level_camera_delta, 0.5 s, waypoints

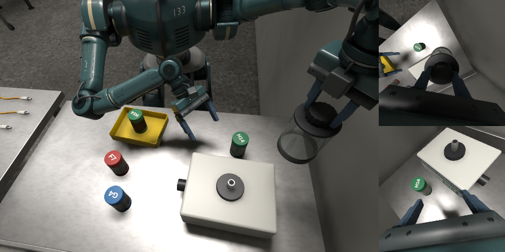R 16 553 389, 44 77 -47, -73 0 -68, 95. L 242 329 259, 0 100 1, 58 1 -82, 48. Base. Camera 711, -5 81 58, 100 6 0

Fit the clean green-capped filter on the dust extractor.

R597521519499478498500 L500499500500500500490 B500500500
